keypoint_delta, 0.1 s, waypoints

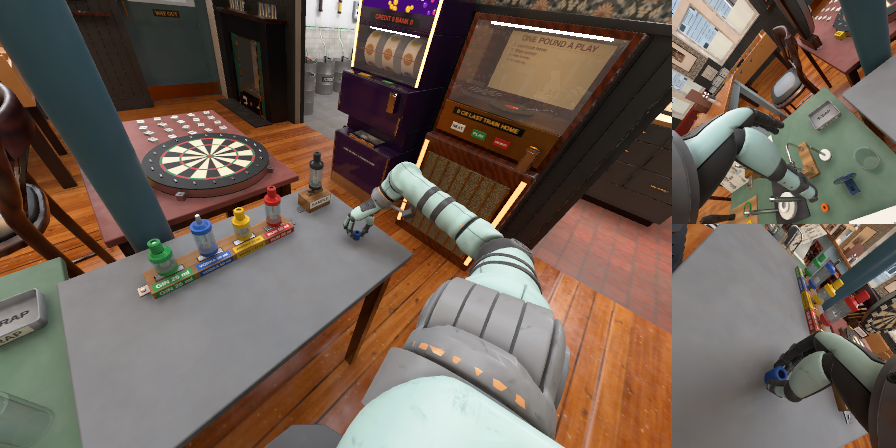R 115 495 518, 0 100 0, -99 0 -17, 14, tips 13 24 104, 18 51 106, 4 50 105. L -484 232 29, 0 100 0, 79 0 -61, 81, tips 13 10 103, 18 -89 104, 3 -90 105. Base. Head -52 37. Camera 516, 7 66 74, 99 -11 0

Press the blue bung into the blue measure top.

R500498500486501498513501503t502514495i499489496m500496499 L499500500501501500501500500 B500500500
